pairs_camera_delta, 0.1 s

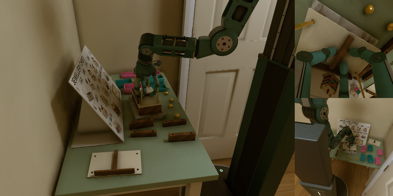R -5 -21 941, 5 90 43, 26 40 -88, 33, tips 0 -28 153, 20 11 152, -20 12 152. Base. Camera 1331, -1 -87 -49

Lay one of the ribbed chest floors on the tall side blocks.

position x=+0 y=-10 z=-5 rotation rx=-0.2 ry=+0.1 rz=-0.2 grip=+3 thumb thumb_x=+0 thumb_y=-5 thumb_z=+1 index index_x=+0 index_y=+0 index_z=+0 middle middle_x=+0 middle_y=+0 middle_z=+0 | base forward=+0 left=+0 turn_left=+0.0
